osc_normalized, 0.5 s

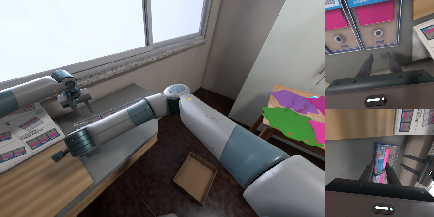R 544 277 62, 63 32 -71, 63 31 71, 43. L 738 367 65, 28 14 -95, -45 89 0, 49. Base. Head -9 40. Camera 139 -10 553, 75 -12 -65, -16 -99 0

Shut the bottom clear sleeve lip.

[-0.191, -0.100, 0.263, 0.000, 0.000, 0.000, 0.33, -0.176, -0.468, 0.282, -0.184, 0.363, 0.001, 0.23, 0.000, 0.000, 0.000, 0.000, 0.000]
